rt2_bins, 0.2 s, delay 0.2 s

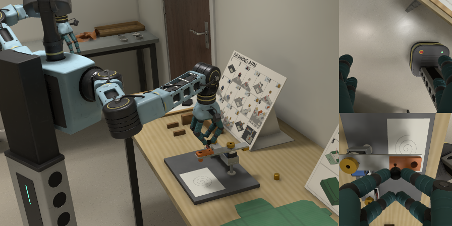R 218 -511 164, 4 7 -100, -86 51 0, 12, tips 18 -14 130, 19 14 130, -19 8 128, -19 -8 128. L 406 427 290, 0 0 -100, 0 -100 0, 112, tips 19 66 131, 19 -66 131, -19 -66 131, -19 66 131. Base. Camera -816 -1293 830, 68 61 -40, 64 -76 -8

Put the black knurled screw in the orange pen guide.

0 128 128 124 128 128 128 255 128 128 128 128 128 128 128 128 128 128 128 128 128 128 128 128 128 128 0 128 128 128 128 128 128 128 128 128 128 128 128 128 128 128
